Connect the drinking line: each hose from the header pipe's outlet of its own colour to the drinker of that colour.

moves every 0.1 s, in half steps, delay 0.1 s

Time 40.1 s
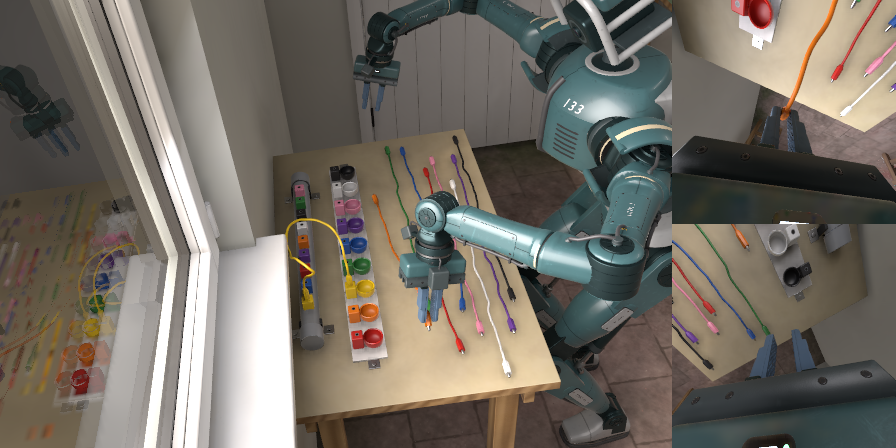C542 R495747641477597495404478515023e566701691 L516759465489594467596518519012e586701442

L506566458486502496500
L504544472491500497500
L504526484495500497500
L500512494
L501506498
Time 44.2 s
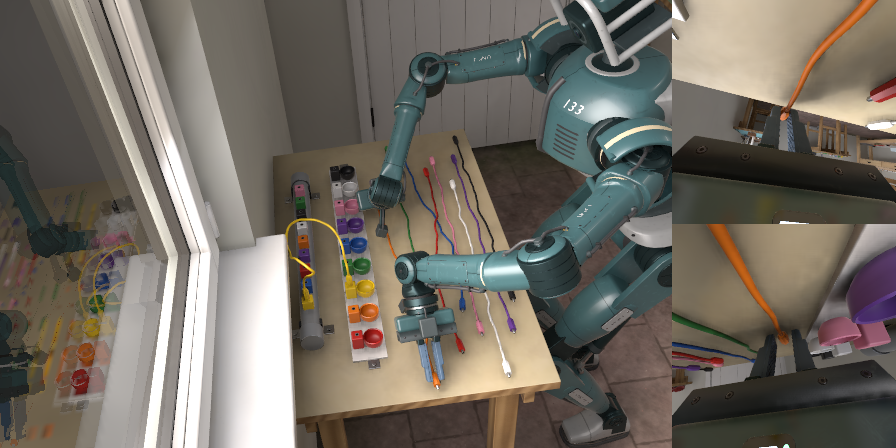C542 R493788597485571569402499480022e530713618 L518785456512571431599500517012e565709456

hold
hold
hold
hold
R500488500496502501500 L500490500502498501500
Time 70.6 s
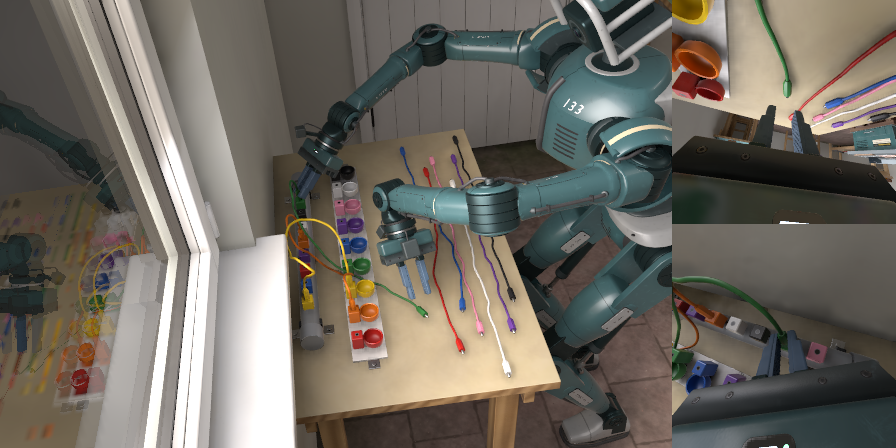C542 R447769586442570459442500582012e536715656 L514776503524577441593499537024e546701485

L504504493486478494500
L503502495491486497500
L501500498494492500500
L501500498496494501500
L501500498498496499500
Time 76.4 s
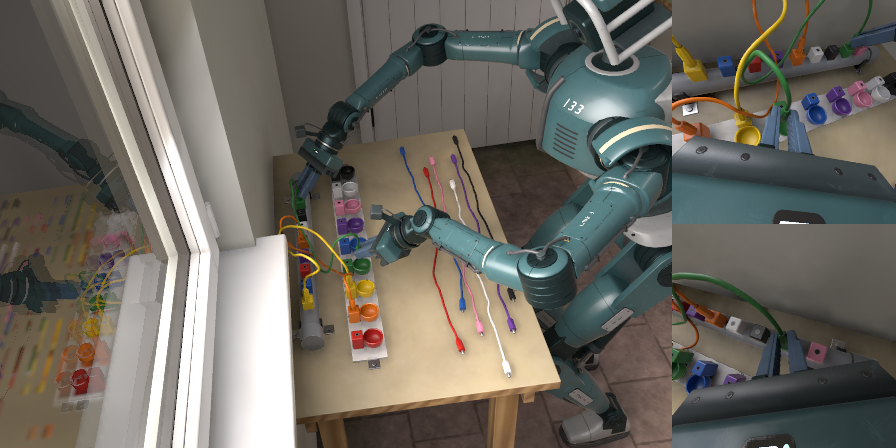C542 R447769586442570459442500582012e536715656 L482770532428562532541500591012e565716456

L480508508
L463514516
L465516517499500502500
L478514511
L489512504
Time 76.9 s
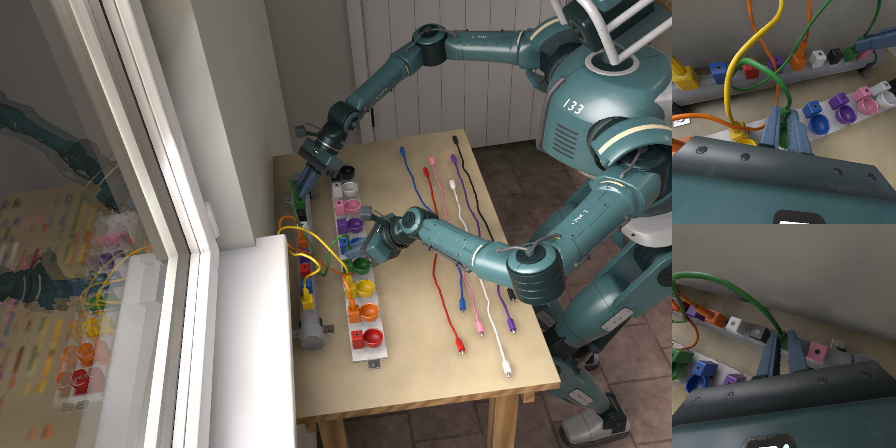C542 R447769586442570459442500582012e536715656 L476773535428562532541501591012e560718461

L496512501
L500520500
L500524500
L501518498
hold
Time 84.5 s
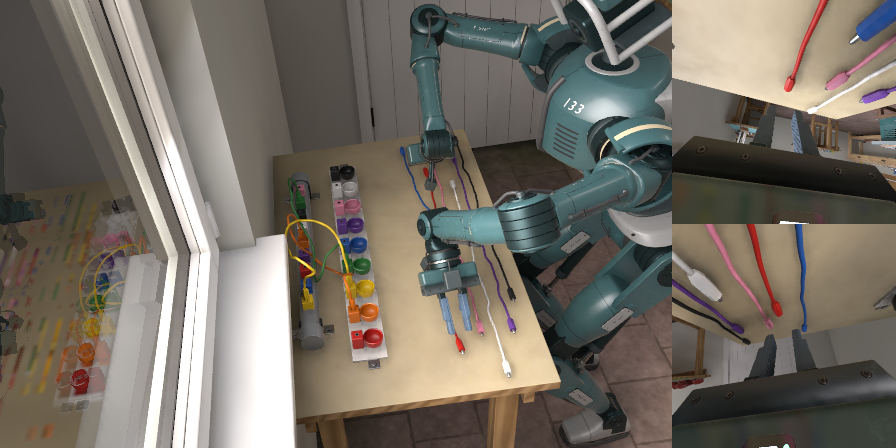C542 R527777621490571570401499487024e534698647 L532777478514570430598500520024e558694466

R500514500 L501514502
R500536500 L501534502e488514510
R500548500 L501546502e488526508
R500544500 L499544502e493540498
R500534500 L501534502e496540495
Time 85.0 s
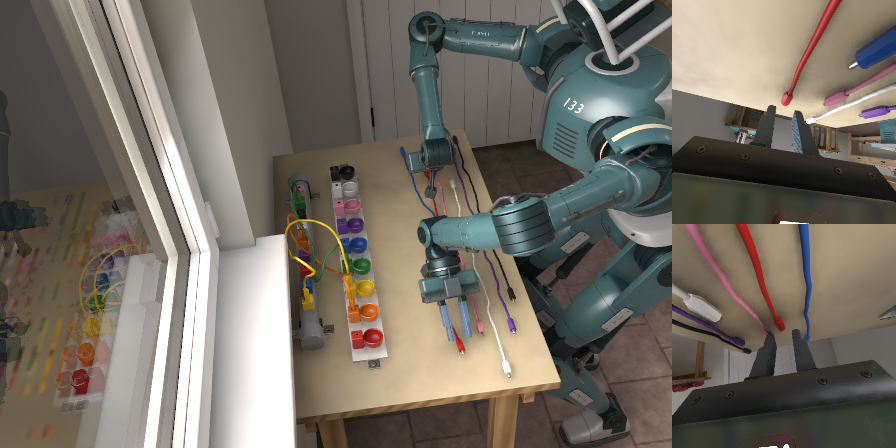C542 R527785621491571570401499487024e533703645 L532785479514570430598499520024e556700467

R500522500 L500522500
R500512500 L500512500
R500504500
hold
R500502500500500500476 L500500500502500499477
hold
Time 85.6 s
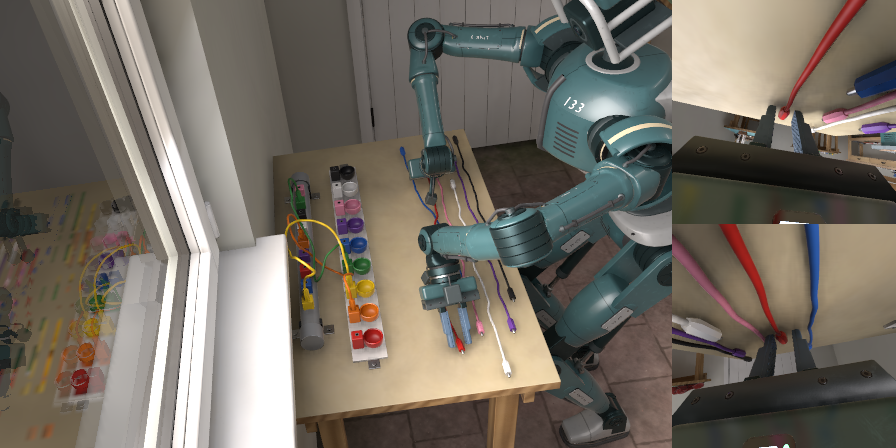C542 R527788621490571570401499487024e532705644 L532788479514570430598500520024e555703467

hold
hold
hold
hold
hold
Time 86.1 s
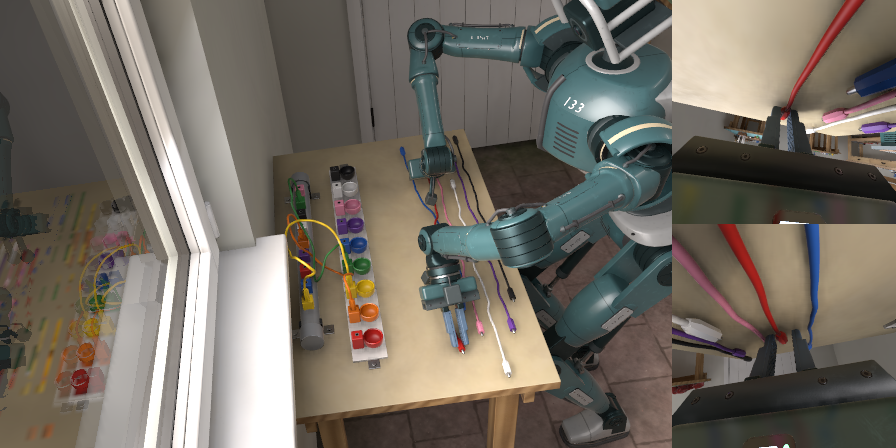C542 R527788621490571570401499487014e532705644 L532788479515571431598499520011e556703467

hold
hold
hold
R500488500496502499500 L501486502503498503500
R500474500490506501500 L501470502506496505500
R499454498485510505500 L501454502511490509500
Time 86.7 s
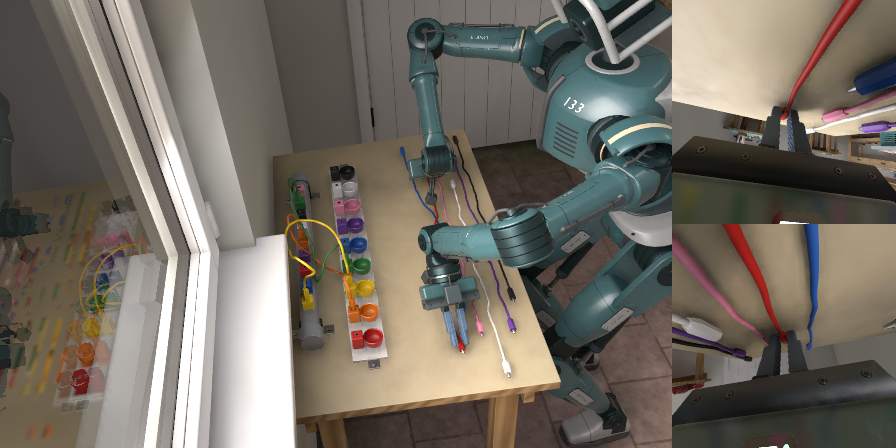C542 R526786621491572569401499488011e533703647 L532786479514572432598500521011e557701465

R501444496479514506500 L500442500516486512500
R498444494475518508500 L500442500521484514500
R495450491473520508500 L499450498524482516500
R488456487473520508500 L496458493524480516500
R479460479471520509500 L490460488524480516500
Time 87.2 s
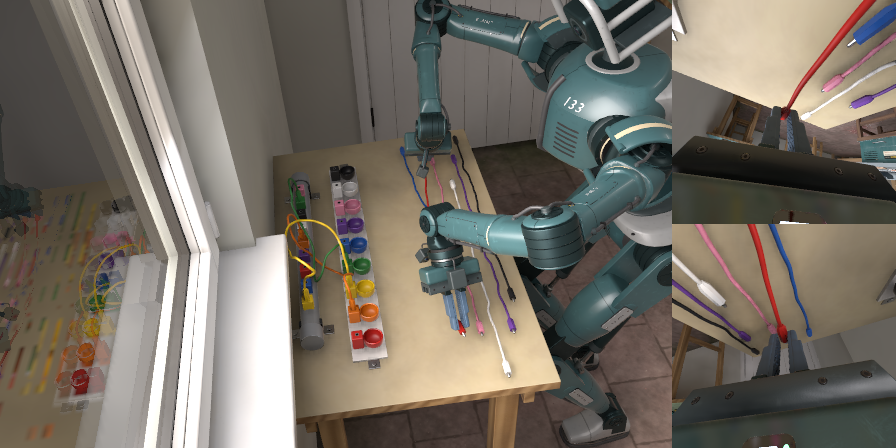C542 R526773620495585552400491505011e540694660 L532772479513584448593508535011e570694454

R463466469471520509500 L484466482524482516500
R450468459471522509500 L477470474526482515500
R439472452471522509500 L474474468524482518500
R436474448471520509500 L471474467524480518500
R437476446471520509500 L470476470524480518500
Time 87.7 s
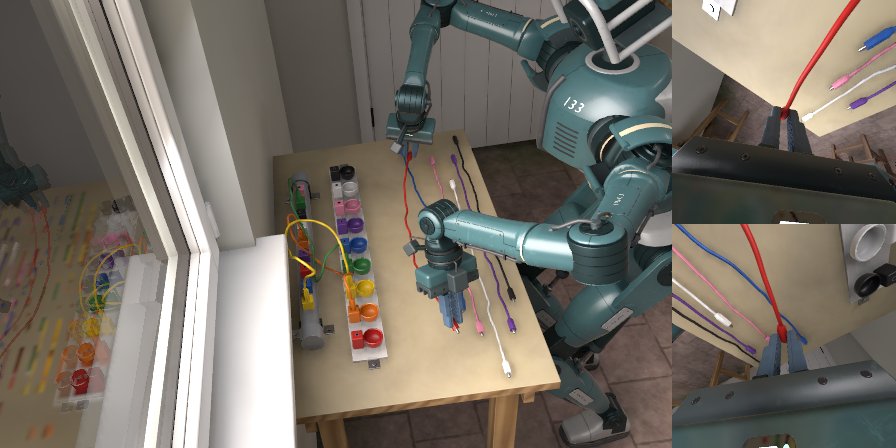C542 R514764609496596528404488527011e541693662 L527764472506595470584512553011e584694444

R439480443472520511500 L470482471524482516500
R438484440472520511500 L469486474524482516500
R437484438471520509500 L468486476524482516500
R437484438471520509500e487504472 L466486479524482518500
R439486437472520511500 L467488481524482518500e522506491
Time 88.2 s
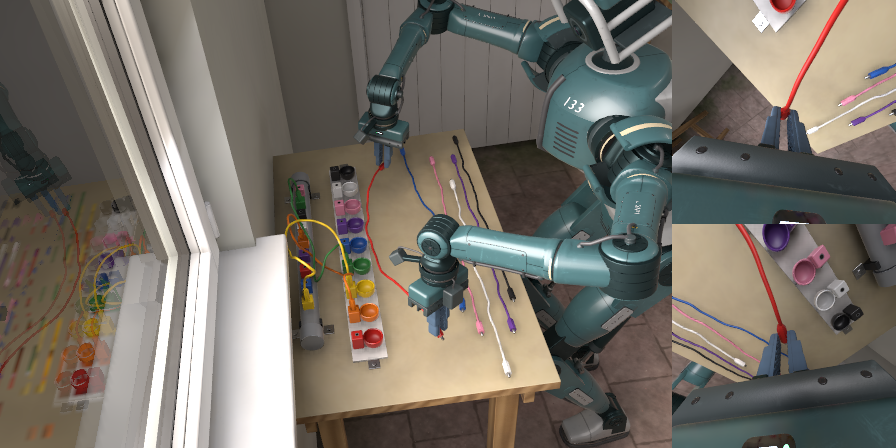C542 R497758593492600503412491547011e538695656 L519759465494600493571510569011e592698440

R445488429472520511500 L465490490526480517500
R453492422469520509500 L463490503526482517500
R461496414469520509500 L464496517524482516500
R467498407472520511500 L461498531524482516500
R470500402472522511500 L461500537526482517500
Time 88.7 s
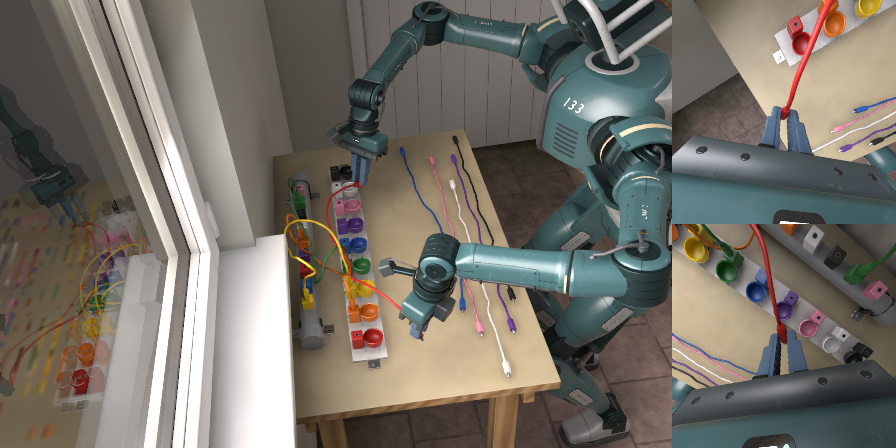C542 R484756572482596479424500565011e534699647 L509757465478597513557502582011e593699439

R470500402470520511500 L460498540526482517500
R469502407472518513500 L461502537522482518500
R465504414476516516500 L461506535519484521500
R457510427479512521500 L463518528516490526500
R450516440484508528500 L465530521511494530500
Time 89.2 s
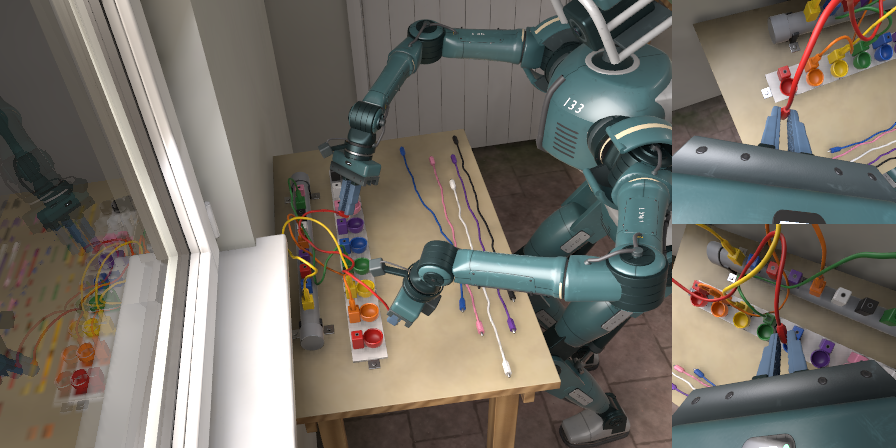C542 R475756548466586461435509576011e530704634 L498758475458587527544494590011e593703439

R445520450488504531500 L467536516506496534500
R447520458492504530500 L471536515505496530500
R454518466494502521500e498518459 L475534514505498522500
R462516472496500514500e501514462 L479532513502500514500e485508505
R476510482 L485524507e481498508
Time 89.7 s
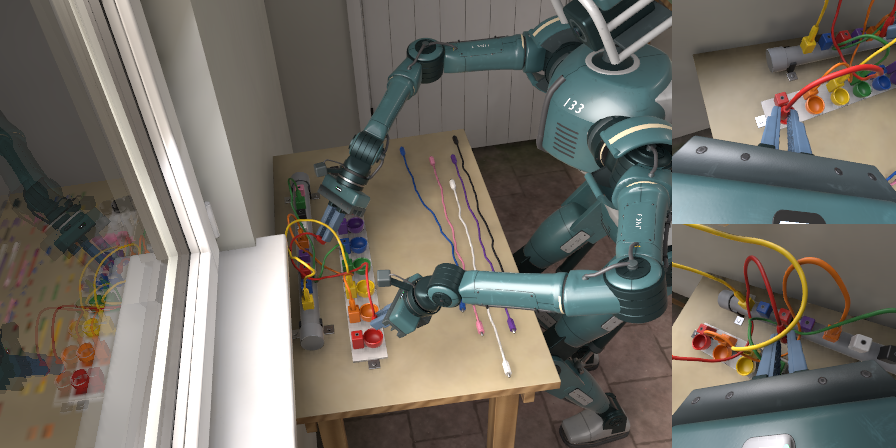C542 R462761535447572455437502577011e530709623 L490767479437572529542500591011e592707439

R489508491 L491514505e489498504
R493504496
L498502501
L498504501
hold
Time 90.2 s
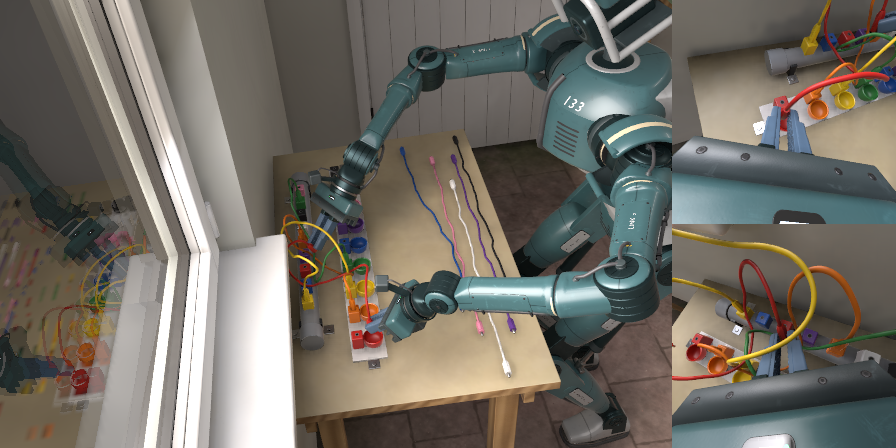C542 R459763533446571455437501577011e530710620 L488770479436571529542501591011e590707440

hold
hold
L480508508
L461514516500498500500
L463516516
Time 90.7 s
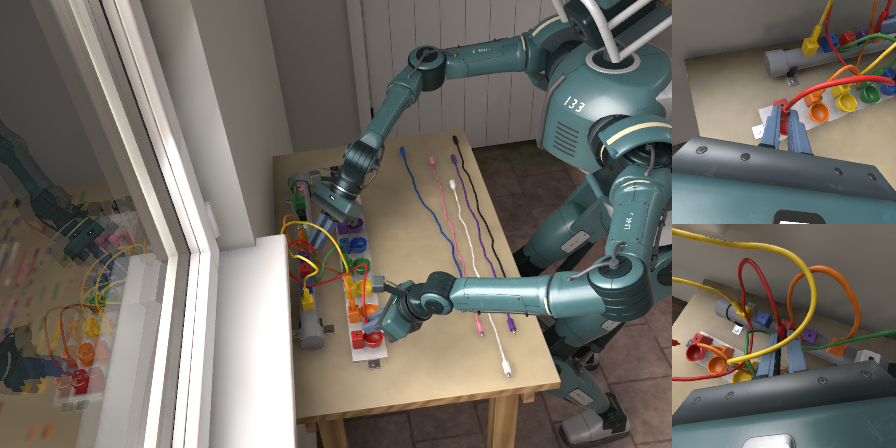C542 R459762533446571455437501577011e530710620 L484772481436571529541501591011e586708442

L478514509
L490512503
L496514501
L498520501
L500526500
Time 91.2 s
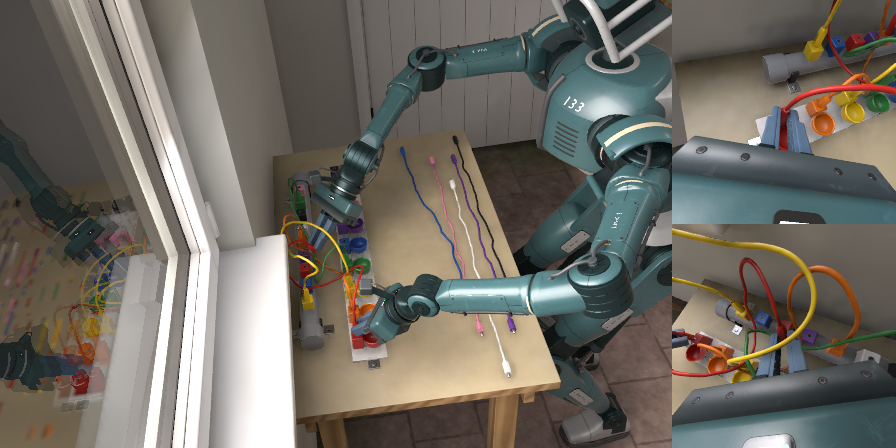C542 R459762533446571455437501577011e530710620 L480775482435571528541501591011e582709444

L500538500
L500554500
L502566499
L504576499
L506578498
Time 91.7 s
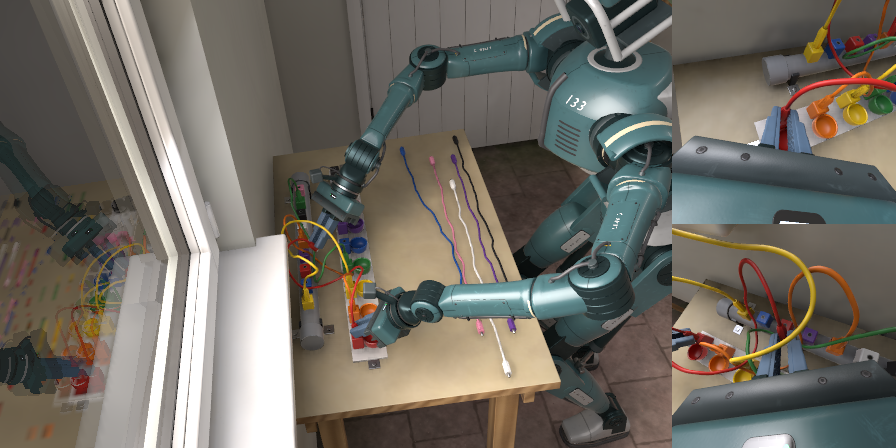C542 R460762533445570454437501577011e530710620 L480777483431566529541502591011e582711444

L508572498
L507550496e485498507
L508526498e489490505
L508512498e493490504
L508502498e493488504
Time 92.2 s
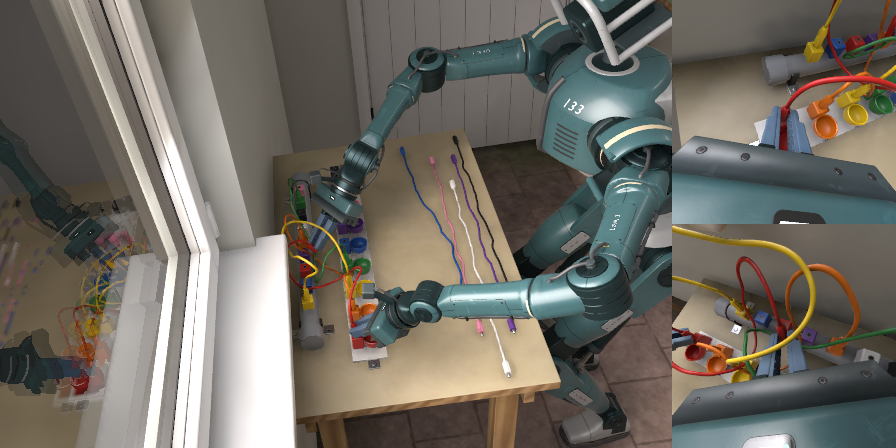C542 R459763533446571455437501577011e530711620 L479777483433569529541501591011e581710444

L508500498e498494501
Le500496500
hold
hold
L506500498504500507500
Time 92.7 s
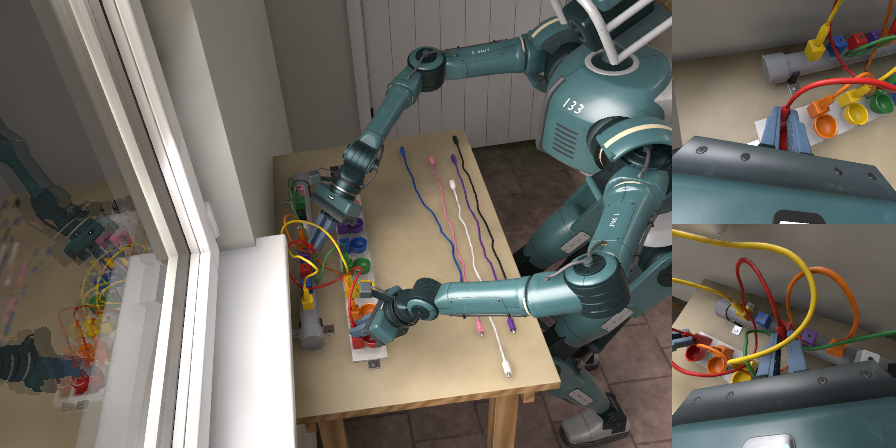C542 R459762533446571455437501577011e530710620 L480777483434570529541501591011e581709444

L504500499510500518500
L504502499510500520500
L504506499509500516500
L506526500504500505500
L511546501500500492500
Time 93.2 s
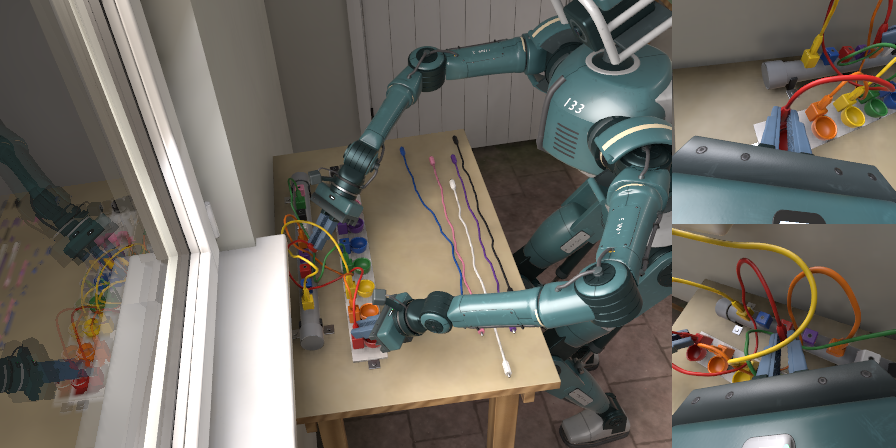C542 R460762533446570455437501577011e530710620 L480777482425557533541501591011e585713442

L513564500495502483500
L517580501494502479500
R495506497 L517580501
L516570499
L511546501498500488500
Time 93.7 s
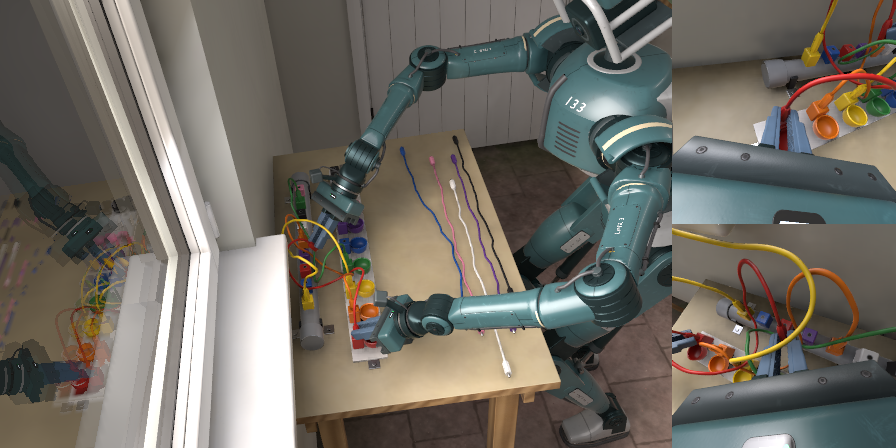C542 R460762533445570455437501577011e530710620 L480778482425557533541501591011e584714442

L504520501501500496500
L501506502502500499500
L501496502502500501500
L499494502
hold
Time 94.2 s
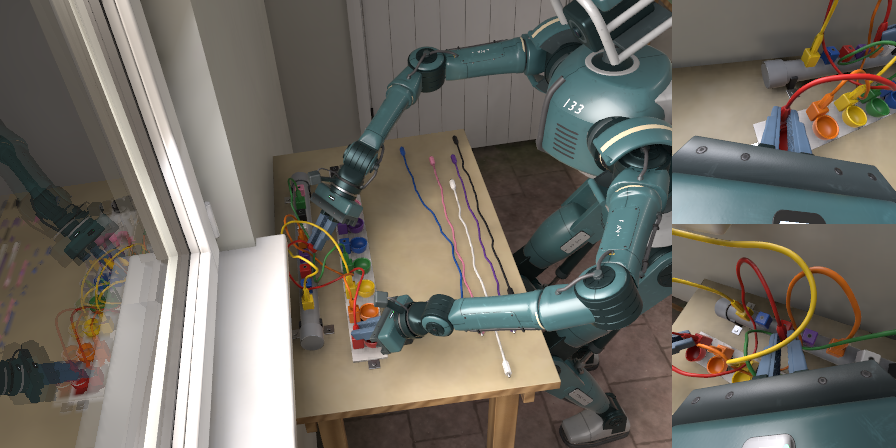C542 R459762533446571455437501577011e530711620 L480778482424556533541501591011e585714442

hold
hold
R511492509
R525484521502498499500
R547476538508494498500
R568474552513490494500
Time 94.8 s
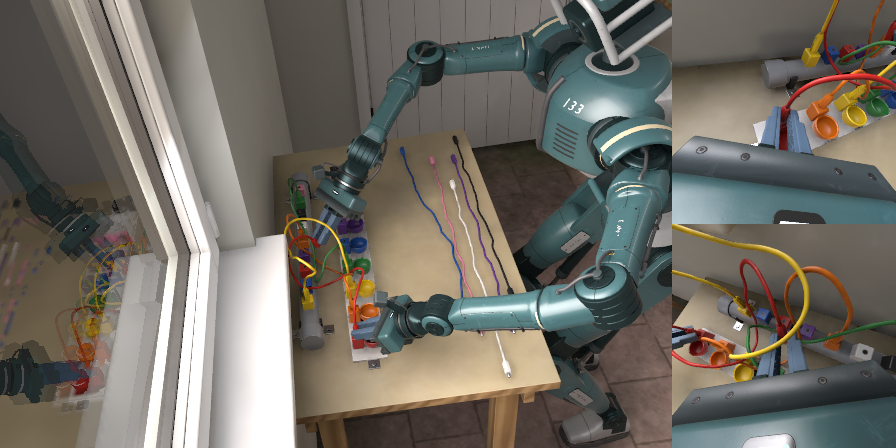C542 R465759537447572455435499576011e530707627 L480778482425557533541501591011e585714442

R577476560516488491500
R575484561518484490500
R565498555522480489500
R553514549526478488500
R540524542528476487500
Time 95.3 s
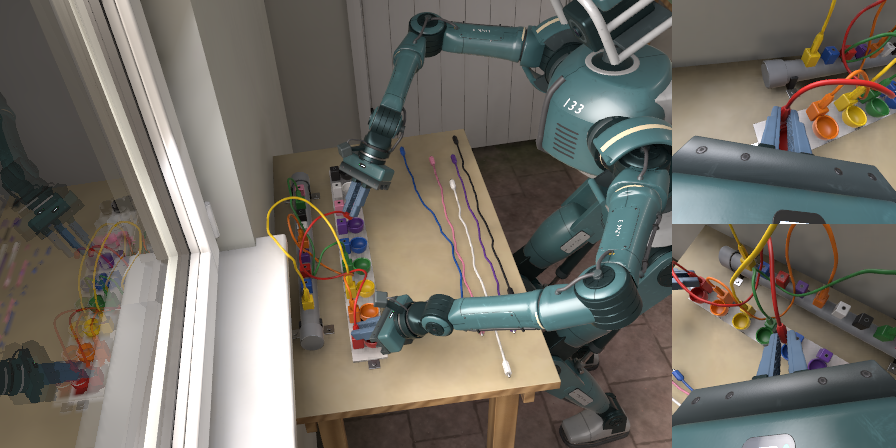C542 R482757552459583463424492565011e532699642 L480778482425557533541501591011e585714442

R534526542529476487500e503486503
R533528540529476487500
R533528540529476487500
R534530542529476487500
R531528541528476487500
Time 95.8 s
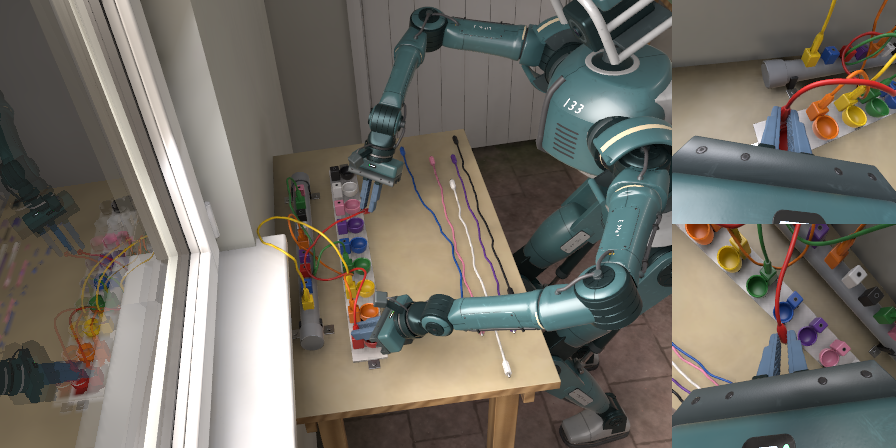C542 R491765564476595480411487543011e533697643 L480778482425557533541501591011e585714442

R533526540528476487500
R534526542528478487500
R532526543528478489500
R530526543529476487500
R529524541529476487500
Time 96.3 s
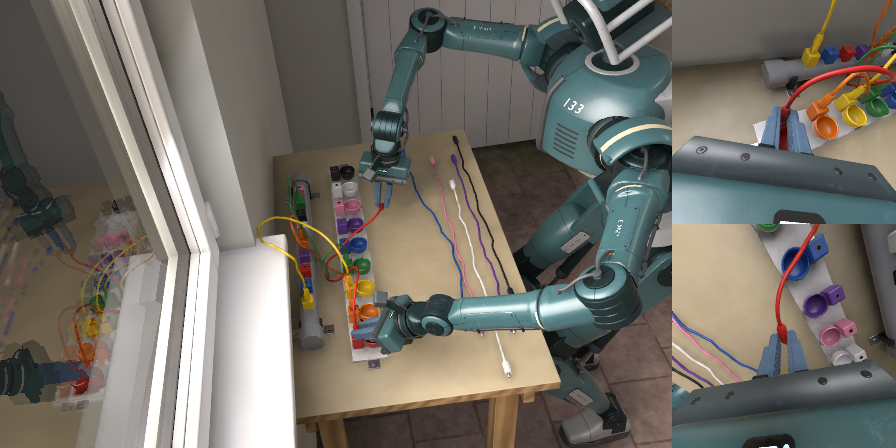C542 R499772575489599502402489519011e532697641 L480778482425557533541501591011e585714442

R529526539528478487500
R528530535526478490500
R521536529524480490500
R512542519522482491500
R505544511519486492500
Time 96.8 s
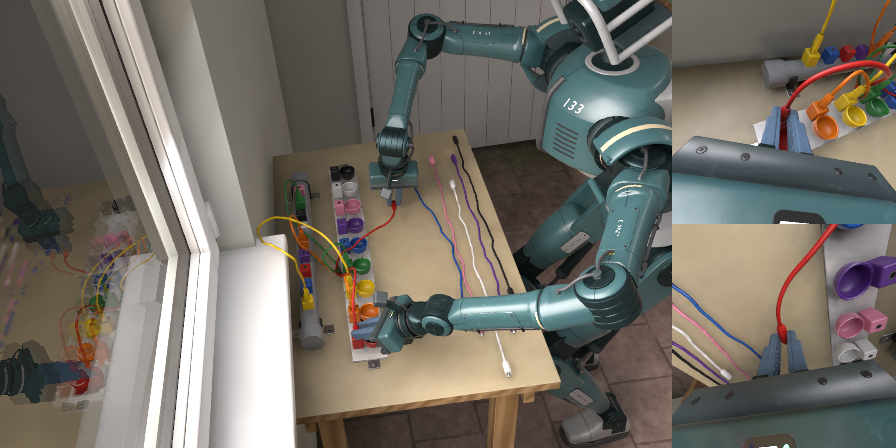C542 R505781583496597524400497498011e531700636 L480778482425557533541501591011e585714442

R502534506511490495500
R501524502506494498513
hold
R500504500502500499500
hold
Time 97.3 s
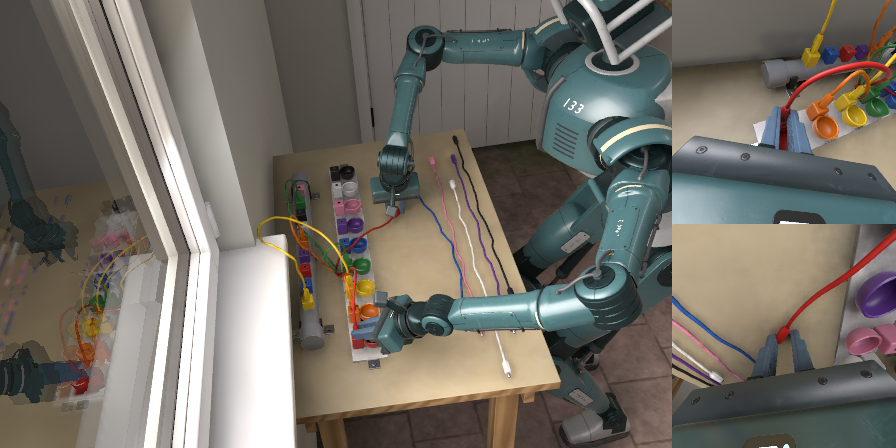C542 R505787584497595531400500492024e530704632 L480778482425557533541501591011e585714442

R501498502
R501488502
R500476500
R502464499504500501500
R502460499511500501500
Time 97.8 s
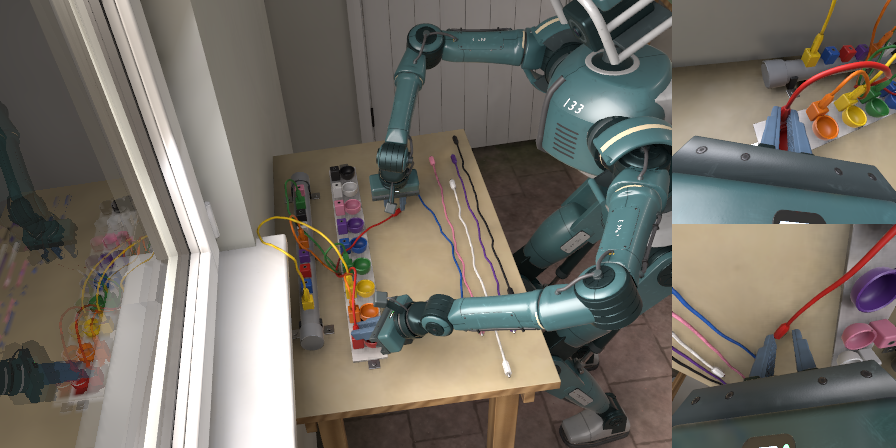C542 R505782584497595532400500493024e531701632 L480778482425557533541501591011e585714442

R501466498519498500500
R501478498523498501500
R502484499526500503500
R502486499526500503500
R502490499520500502500
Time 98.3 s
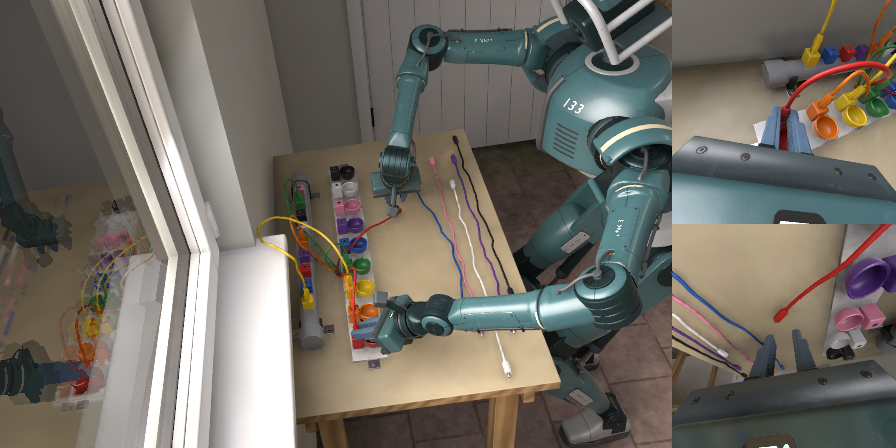C542 R506776583496586551400500492024e531699621 L480778482425557533541501591011e585714442

R500494500511500501500
hold
R501498502502500501500
hold
hold
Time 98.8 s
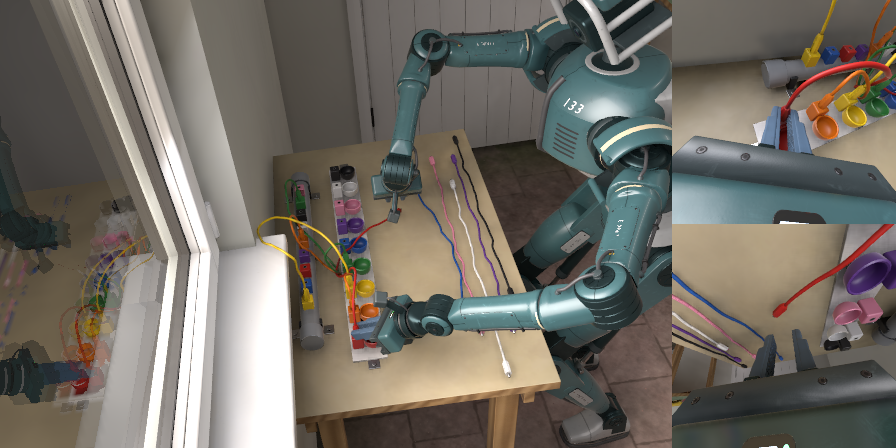C542 R506775583495583556400499492024e531699618 L480778482425557533541500591011e585714442

hold
R500500500500504500500
R501502502500510500500
R502504501499518498500
R502506501500526500500
R501506502498532501500
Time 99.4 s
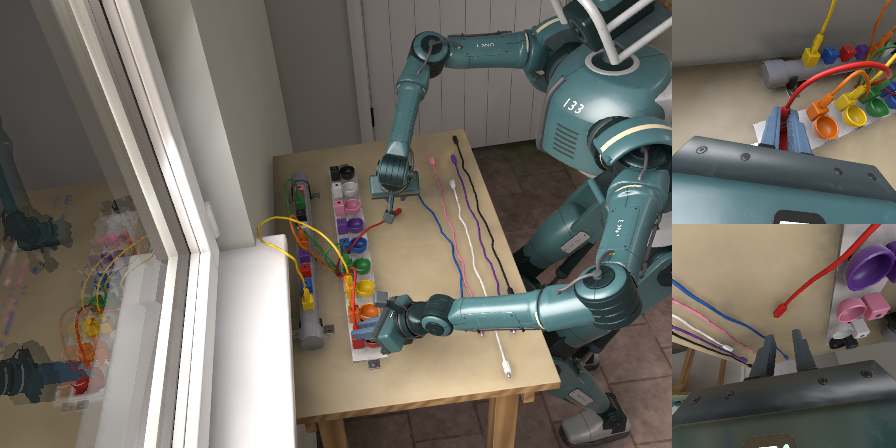C542 R506776583502583556400500505024e531701617 L480778482425557533541501591011e585714442

R501506504498534501500
R501506504500534500500
R501506502500534500500
R502506501498532501500
R501506502499532502500
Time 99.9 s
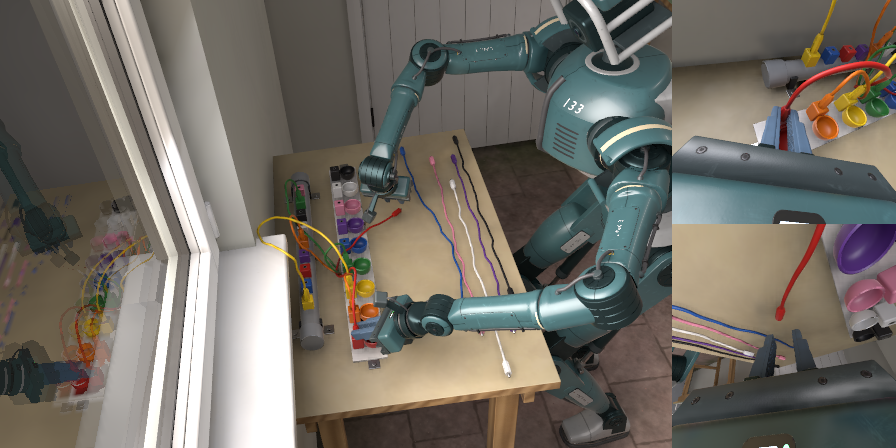C542 R506777584520583551407500535024e531705617 L480778482425557533541500591011e585714442

R500512500500530500500
R500518500500524500500
R501520502500516500500
R501522502500508500500
R502528499
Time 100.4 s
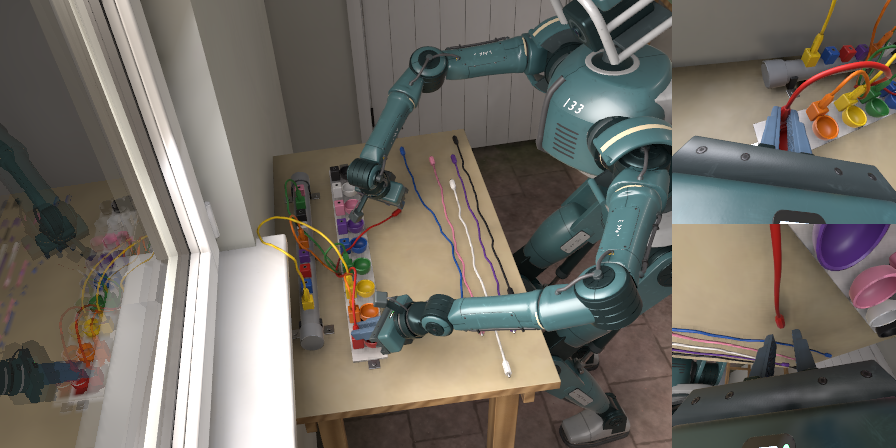C542 R506782584529583547415500553024e530710617 L480778482425557533541501591011e585714442

R502532499
R500528500e500508494
R498518501
hold
hold
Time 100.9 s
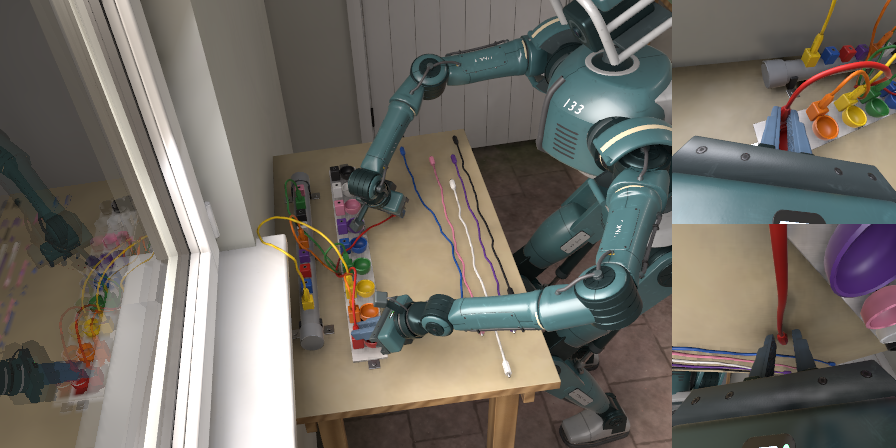C542 R506788584529583547415500553024e531712615 L480778482425557533541500591011e585714442

R501500502498502501476
hold
R501498502500500500500
hold
hold
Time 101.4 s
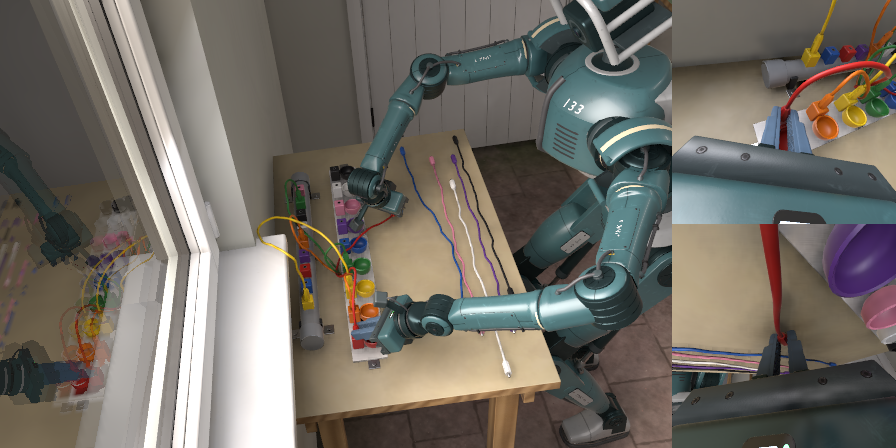C542 R506788584529584546415500553011e531712615 L480778482425557533541501591011e585714442

R500500500
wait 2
R500490500495502506500
R499478498490502509500
R499458496483504514500
R498444494479506519500
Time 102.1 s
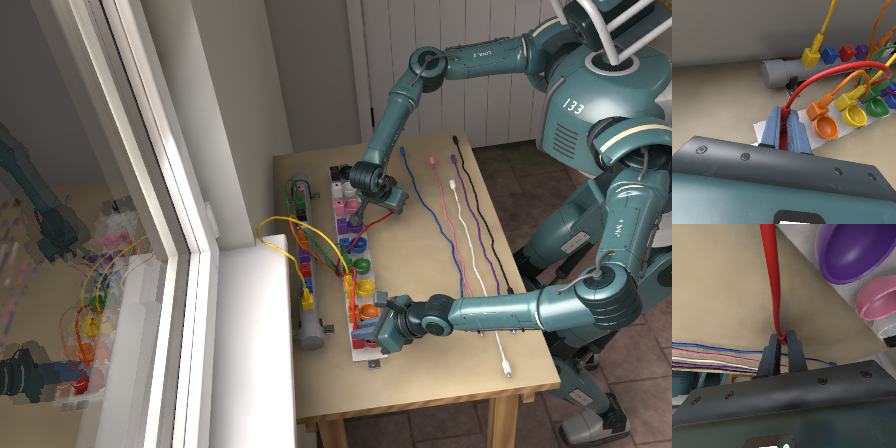C542 R506783584524588540416498555011e530707621 L480778482425557533541500591011e585714442

R493436492474508523500
R490438486472508523500
R482448476472508523500
R475460468472508525500
R469468461472508525500
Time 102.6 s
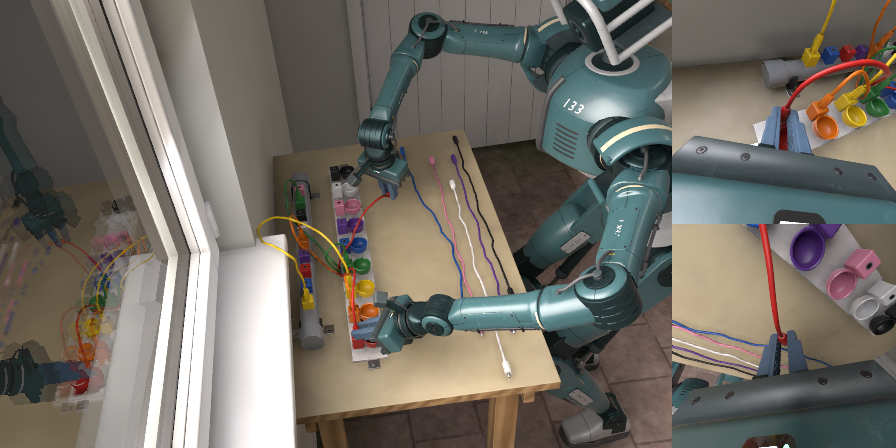C542 R502769578505599515421495561011e532695635 L480778482425557533541501591011e585714442

R464472457472508525500
R463474455472508525500
R463474455470508526500
R464474457472506525500
R463474455472506525500
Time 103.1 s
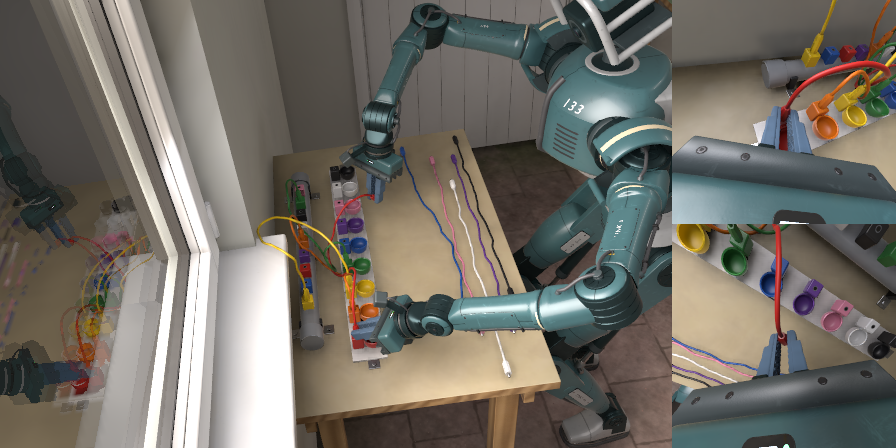C542 R492761566483598489427495568011e533693640 L480778482425557533541501591011e585714442

R461476453470508526500
R461480453470508526500
R460488452472508525500
R457492448472508525500e496506489
R454496447474506525500
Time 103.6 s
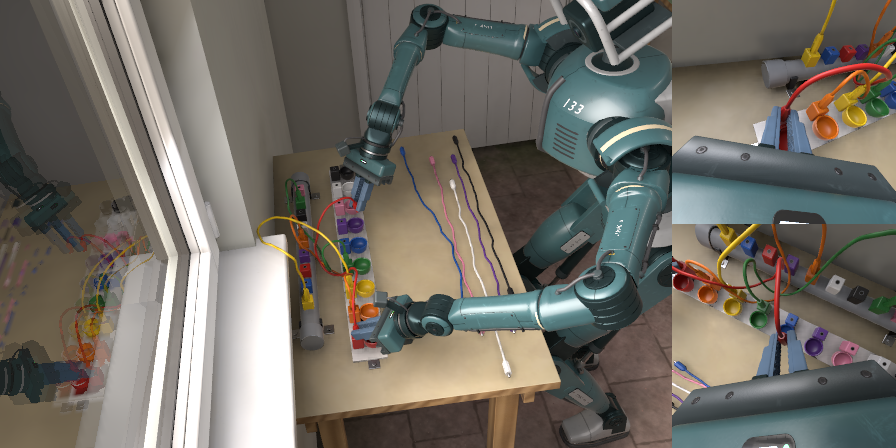C542 R481757553460585467433498574011e533694639 L480778482425557533541501591011e585714442

R453500448477506522500
R446510447482504516500
R440516447487504512500
R439520450490502509500
R439522452494502506500
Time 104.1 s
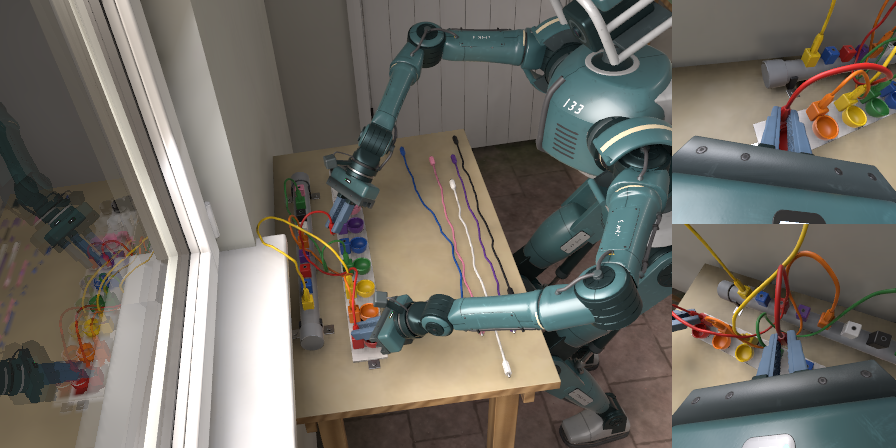C542 R466760538447573456436500577011e530703627 L480778482425557533541501591011e585714442

R456516465495502504500
R473510479
R485504492499500502500
R494502495
hold
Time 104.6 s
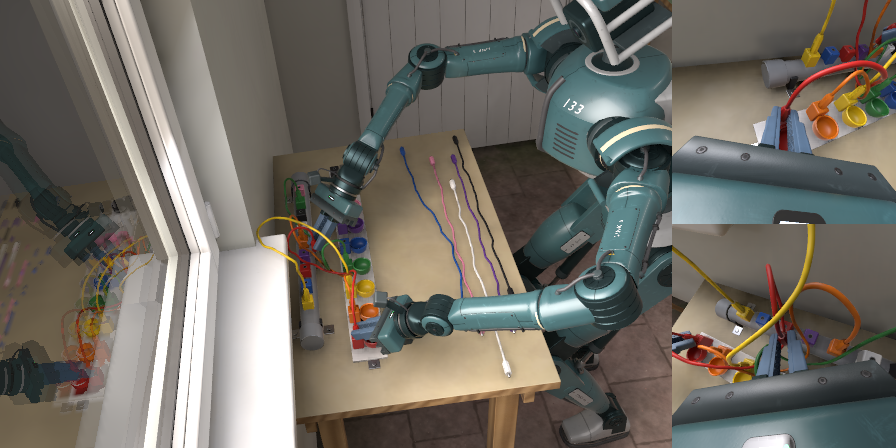C542 R459762533445570455437501578011e530708619 L480778482425557533541501591011e585714442

hold
hold
hold
R483506486
R467514475
R470518476
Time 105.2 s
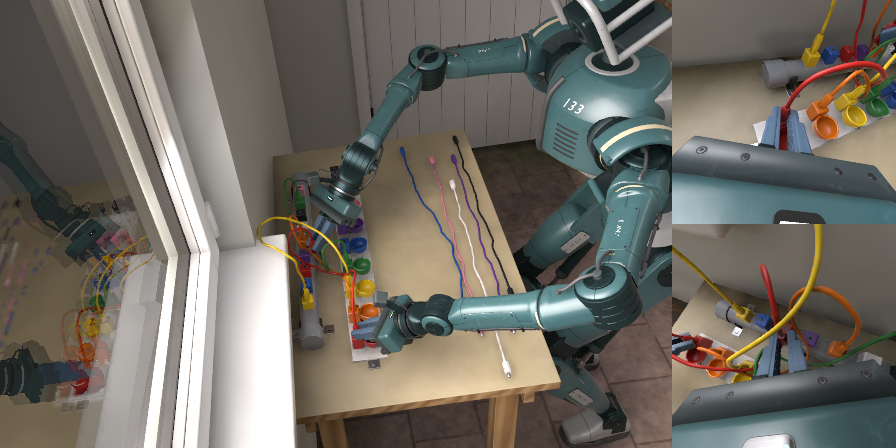C542 R457763531446571455437501577011e531711613 L480778482425557533541501591011e585714442

R481512485
R492512494
R498512499
R500518500502500499500
R500522500
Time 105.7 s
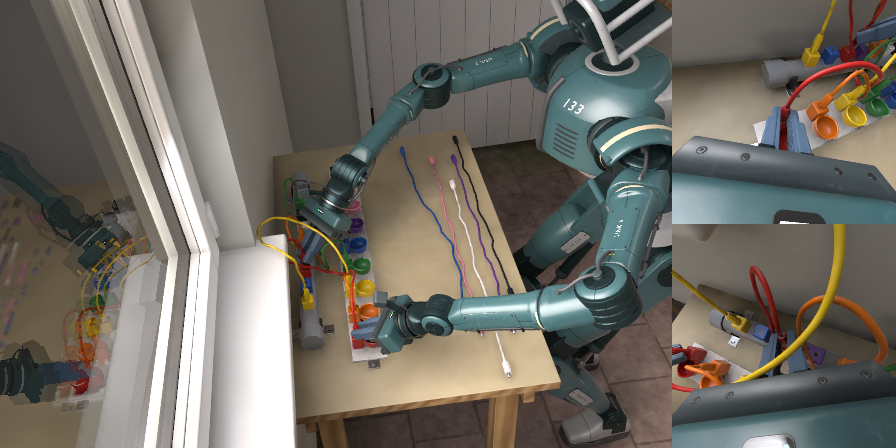C542 R453767528445571455437501578011e532715608 L480778482425557533541501591011e585714442

R502518501
R503516503501500498500
hold
hold
hold
R503530503505502494500
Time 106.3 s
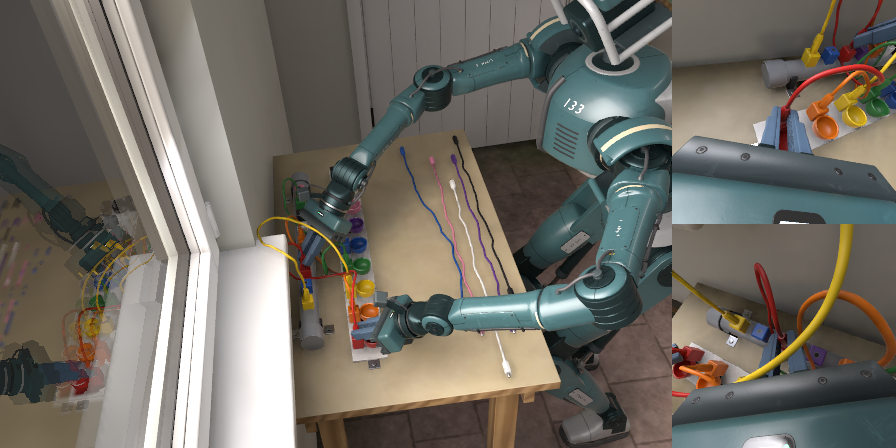C542 R453768527445570455437501577011e532716608 L480778482425557533541501591011e585714442

R503544503508502491500
R503558503507500489500
R504564505507500489500
R504564505
R504560505 L499494502502502501500
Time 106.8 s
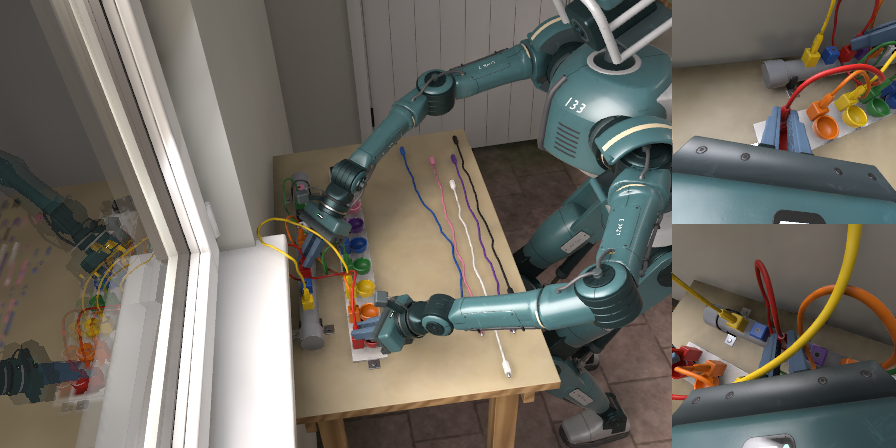C542 R453770527446572456437501578011e533718605 L480778482424556533540501591011e584714442

R504538505505500494500
R503516503502500499500
R503504503500500500500
R502494501500500500500
R502492501 L500494500
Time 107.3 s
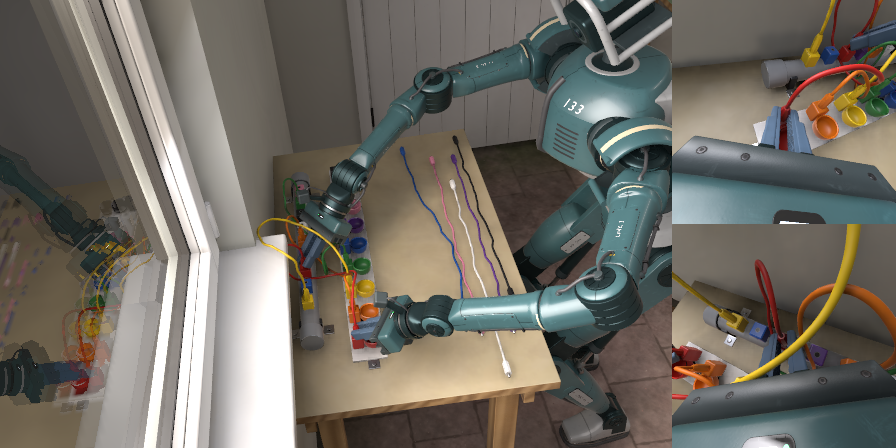C542 R453770527445571455437501578011e532717607 L480778482425556534541500591011e585714442

hold
R502492501498500501500
hold
hold
R502498501 L502498501500500500500
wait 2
